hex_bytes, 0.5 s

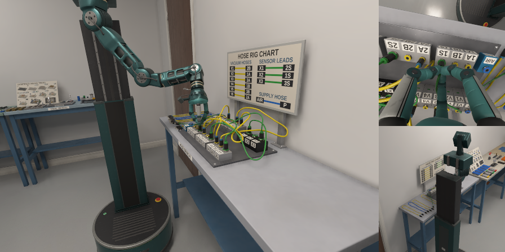R 34 263 900, 2 100 -1, 2 1 100, 0, tips 0 -8 150, 4 2 148, -6 4 150. Base. Camera 1230, -2 30 95, 100 6 0

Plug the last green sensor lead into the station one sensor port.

8868506B48277BD7FED9F80062E8FEA0493097E5FC92F977800800800
